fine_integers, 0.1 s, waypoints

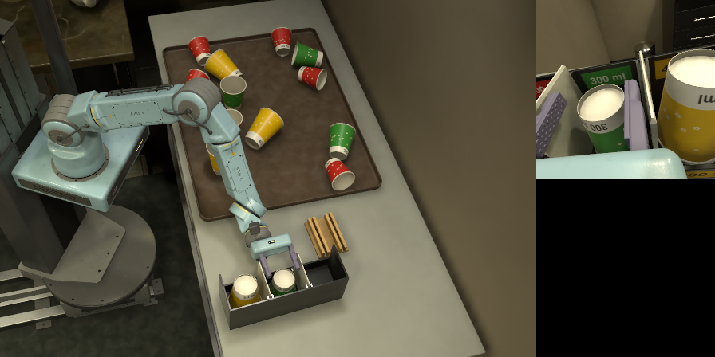R 707 -221 949, 57 -82 0, -82 -57 2, 64. Base. Camera 831 -904 2335, -12 56 -82, 96 29 5
70741,-22078,94913,16428,-8430,16303,6441,0,0,0

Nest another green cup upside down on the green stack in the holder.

68362,-18945,99262,16411,-8451,16291,6440,-52,-70,5
